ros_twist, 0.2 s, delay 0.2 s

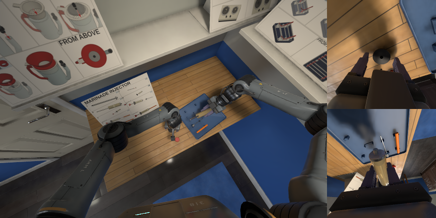R 426 -316 148, -15 47 -87, -96 -30 1, 32. L 378 -92 37, 0 0 -100, -36 -93 1, 72. Base. Head -9 69. Camera 215 -8 873, 36 -5 -93, -15 -99 0

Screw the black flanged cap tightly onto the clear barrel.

right_twist: {linear: {x: 0.000, y: 0.000, z: 0.000}, angular: {x: 0.00, y: 0.00, z: 0.00}}
right_gripper: {position: 0.000}
left_twist: {linear: {x: -0.004, y: 0.004, z: -0.008}, angular: {x: 0.00, y: 0.00, z: 0.00}}
left_gripper: {position: 0.072}
cmd_vel: {linear: {x: 0.000, y: 0.000}, angular: {z: 0.00}}
head: {pan: 0.00, tilt: 0.00}
